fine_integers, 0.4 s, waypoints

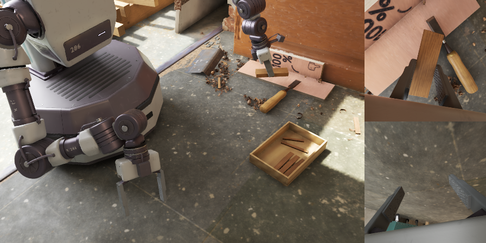R 505 -215 104, 34 -34 -88, 31 92 -24, 104. L 472 572 69, 27 20 -94, 58 -81 0, 39. Camera 980 -510 862, -52 54 -66, 77 63 -10
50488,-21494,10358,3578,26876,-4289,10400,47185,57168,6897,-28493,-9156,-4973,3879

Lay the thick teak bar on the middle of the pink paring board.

50492,-21495,10345,3577,26881,-4290,10400,47978,63635,4780,-28624,-8861,-5073,2967
